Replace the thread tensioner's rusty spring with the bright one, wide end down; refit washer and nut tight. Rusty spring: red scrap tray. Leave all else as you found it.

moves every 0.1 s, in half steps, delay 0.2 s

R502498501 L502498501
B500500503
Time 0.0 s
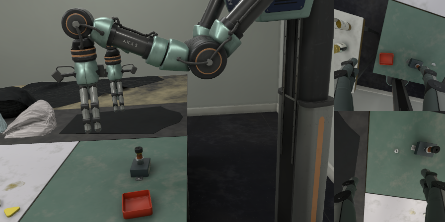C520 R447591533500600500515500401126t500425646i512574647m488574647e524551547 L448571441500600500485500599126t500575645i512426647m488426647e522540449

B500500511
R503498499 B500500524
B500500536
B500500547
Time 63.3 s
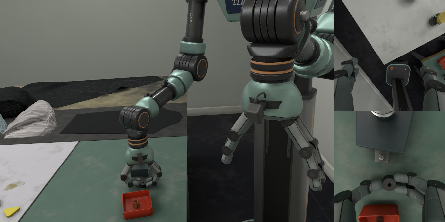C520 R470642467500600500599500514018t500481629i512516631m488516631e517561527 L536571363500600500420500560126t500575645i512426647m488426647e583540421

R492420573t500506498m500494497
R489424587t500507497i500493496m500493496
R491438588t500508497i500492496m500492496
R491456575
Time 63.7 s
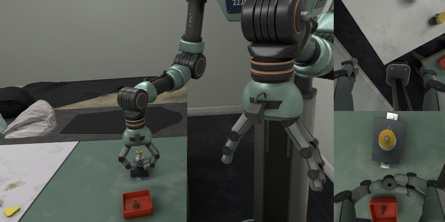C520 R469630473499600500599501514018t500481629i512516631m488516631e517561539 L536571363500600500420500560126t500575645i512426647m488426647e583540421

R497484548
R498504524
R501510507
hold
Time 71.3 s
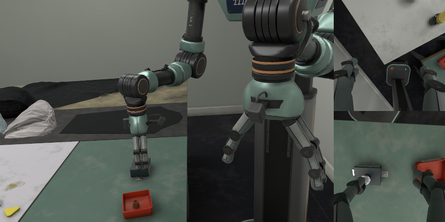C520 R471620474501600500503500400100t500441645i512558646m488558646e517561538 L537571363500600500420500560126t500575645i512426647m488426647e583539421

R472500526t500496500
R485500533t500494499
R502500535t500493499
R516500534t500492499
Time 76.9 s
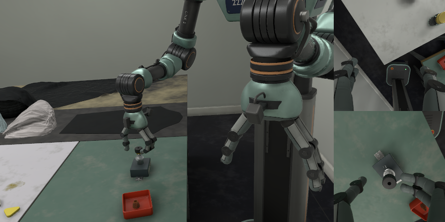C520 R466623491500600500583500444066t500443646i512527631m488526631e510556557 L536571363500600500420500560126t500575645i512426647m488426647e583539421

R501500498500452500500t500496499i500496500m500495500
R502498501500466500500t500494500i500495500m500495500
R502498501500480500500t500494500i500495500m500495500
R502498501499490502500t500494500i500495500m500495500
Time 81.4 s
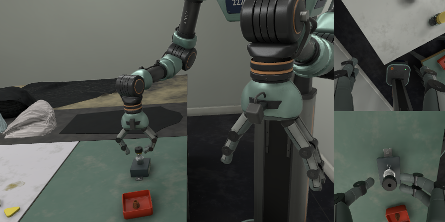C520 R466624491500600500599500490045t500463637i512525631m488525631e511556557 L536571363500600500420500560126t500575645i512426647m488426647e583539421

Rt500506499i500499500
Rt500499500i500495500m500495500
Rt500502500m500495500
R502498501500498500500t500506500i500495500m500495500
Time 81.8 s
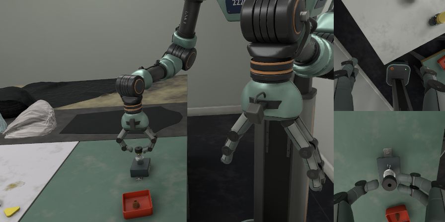C520 R466624491500600500599500490033t500473629i512522630m488522631e511556557 L536571363500600500420500560126t500575645i512426647m488426647e583539421

Ri500495500m500495500
R502498501499500502500t500506500i500495500m500495500
Rt500504500i500495500m500495500
Rt500504500i500501500m500500499
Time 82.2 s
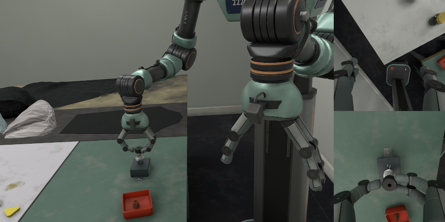C520 R466624491500600500600500491022t500477630i512517631m488517631e511556557 L536571363500600500420500560126t500575645i512426647m488426647e583539421

Rt500504498i500496498m500496498
Rt500510494i500491495m500491495
R502498501500514500500t500515490i500485492m500485492
R502498501500556500500t500515490
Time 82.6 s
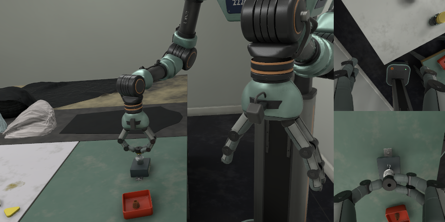C520 R466624491500600500600500490019t500480630i512516631m488516631e511556557 L536571363500600500420500560126t500575645i512426647m488426647e583539421

R500498500500594500500t500517490i500484491m500483491
R500498500500614500500
R500498500500618500500
R499498502500620500500
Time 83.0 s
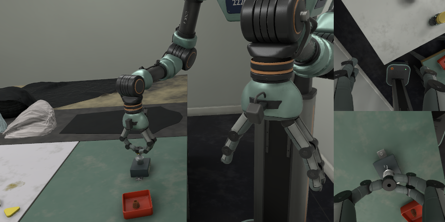C520 R466624491500600500586500449018t500481629i512516631m488516631e511556557 L536571363500600500420500560126t500575645i512426647m488426647e583539421

R501498503502616501500
R501498503502616501500
R501498503502616501500
R501498503500620500500
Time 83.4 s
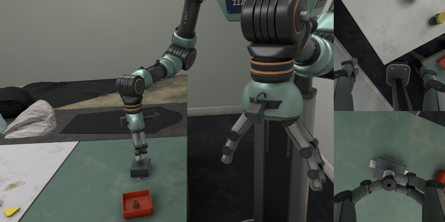C520 R466624491500600500521500402018t500481629i512516631m488516631e510556557 L536571363500600500420500560126t500575645i512426647m488426647e583539421

R501498503500620500500
R501498503502618501500
R502498501502618501500
R502498501500620500500
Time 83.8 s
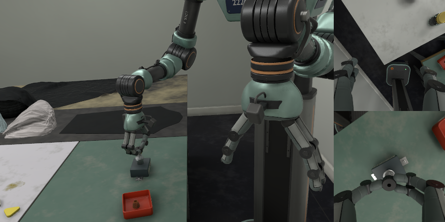C520 R466624491500600499442499419018t500481629i512515631m488516631e511556557 L536571363500600500420500560126t500575645i512426647m488426647e583539421

R502498501500620500500
R502498501500620500500
R502498501501618498500
R502498501498618499500
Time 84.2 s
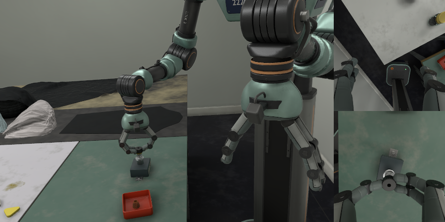C520 R466624491499600500401499488018t500480629i512515631m488516631e511556557 L536571363500600500420500560126t500575645i512426647m488426647e583539421

R502498501498616499500
R504498502500620500500
R504498502500610500500
R502498501500500500500
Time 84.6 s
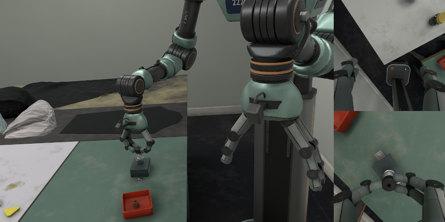C520 R466624491500600500423500564018t500480629i512515631m488516631e511556557 L536571363500600500420500560126t500575645i512426647m488426647e583539421

hold
hold
hold
hold
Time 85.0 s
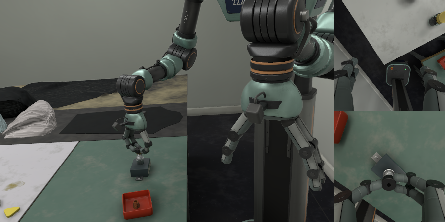C520 R466624492499600500430499572018t500480629i512515631m488515631e511556557 L536571363500600500420500560126t500575645i512426647m488426647e583539421

Rt500516490i500484491m500485491
Rt500508496i500492496m500492496
R500498500498498499500t500499500i500499500m500500501
Rt500498500i500502500m500502500
R500498500498500499500t500497500i500503500m500503500
Rt500497500i500505500m500504500
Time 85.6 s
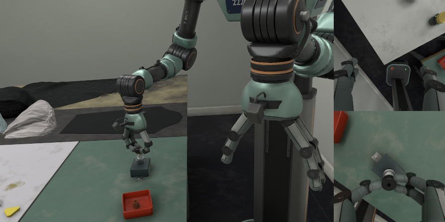C520 R466624492500600500431499572019t500480630i512515631m488515631e511556557 L536571363500600500420500560126t500575645i512426647m488426647e583539421

R502496501t500492500i500510500m500511500
R504486502i500510500m500511499
R504474502t500501500i500503500m500504499
R502464501t500496500i500507499m500507499
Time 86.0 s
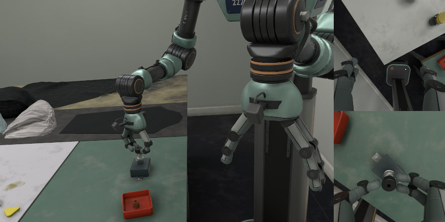C520 R466624491500600500431500572031t500474630i512522631m488522632e510556557 L536571363500600500420500560126t500575645i512426647m488426647e583539421

R502456501t500492505i500514510m500514510
R502448501t500484513i500522515m500521515
R504442502t500477515i500525514m500525514
R502432501t500471511i500527507m500527507
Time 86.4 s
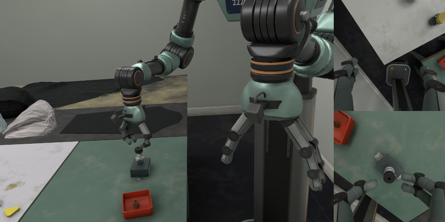C520 R466616491500600500431500572049t500467632i512534636m488534636e508555559 L536571363500600500420500560126t500575645i512426647m488426647e583539421

R502424501t500470504i500527502m500527502
R502420501t500477501i500517501m500517501
R502418501t500486499i500511499m500511499
R502420501m500504500
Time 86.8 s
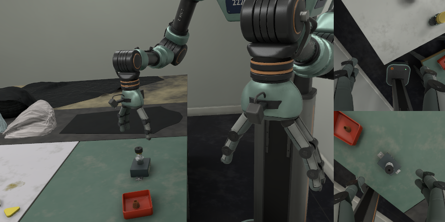C520 R466602491500600500431500572116t500434646i512567647m488567647e502551563 L536571363500600500420500560126t500575645i512426647m488426647e583539421

R502424501
R502428501
R502438501i500501500
R502450501
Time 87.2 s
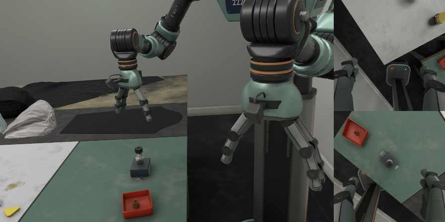C520 R466587491500600500431500572126t500425645i512573646m488574646e492545566 L536571363500600500420500560126t500575645i512426647m488426647e583539421

R502464501
R502478501
hold
hold
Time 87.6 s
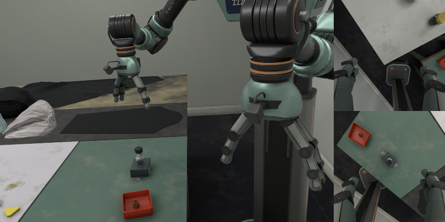C520 R466578491500600500430500572126t500425645i512574646m488574647e484538567 L536571363500600500420500560126t500575645i512426647m488426647e583539421

hold
hold
hold
hold
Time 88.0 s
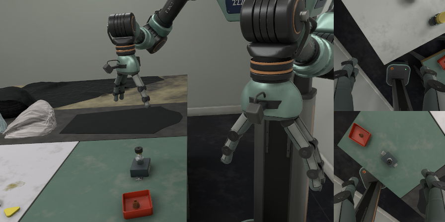C520 R466577491500600500431500572126t500425645i512574646m488574647e483538567 L536571363500600500420500560126t500575645i512426647m488426647e583539421

hold
hold
hold
hold
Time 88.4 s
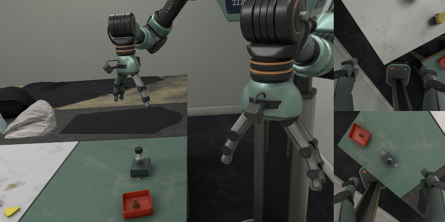C520 R466577491500600500431500572126t500425645i512574646m488574647e483538567 L536571363500600500420500560126t500575645i512426647m488426647e583539421

done
